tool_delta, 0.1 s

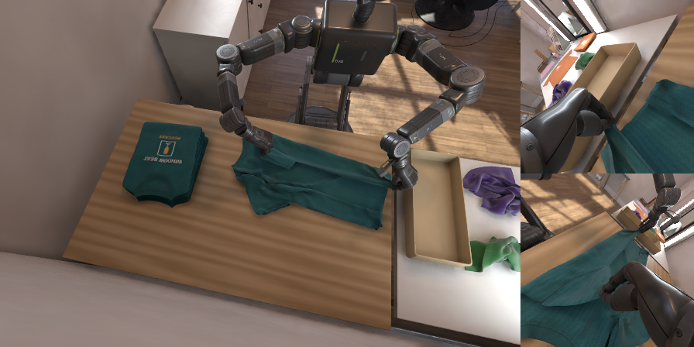R 1 967 545, 0 100 -1, 99 0 -10, 0, tips 13 45 124, 22 48 125, 8 55 129, -13 47 122, -28 49 109. L 515 983 372, 0 100 0, -77 0 64, 0, tips 12 -46 124, 21 -47 125, 2 -51 126, -12 -47 122, -27 -49 109. Base. Camera 1070, -1 92 40, 100 1 0

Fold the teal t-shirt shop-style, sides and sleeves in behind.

R492498510500501499500t507534481i497480490m497484491r500500500l500500500 L508497509500501501500t509465481i498520490m503511494r500500500l500500500 B500500500
